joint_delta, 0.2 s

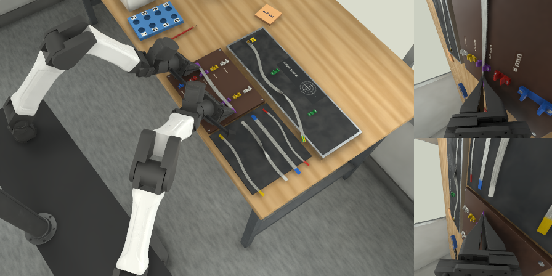R joints 35 58 76 -4 114 -71, 624 -35 826, 80 7 -59, -59 -5 -81, 1. L joints 12 47 99 -19 105 98, 650 181 823, 80 10 -59, -59 -1 -81, 2. Camera 155 -490 1919, 28 35 -89, 78 -63 0

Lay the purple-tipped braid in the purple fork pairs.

R500501497500500500499 L500500497500500501499
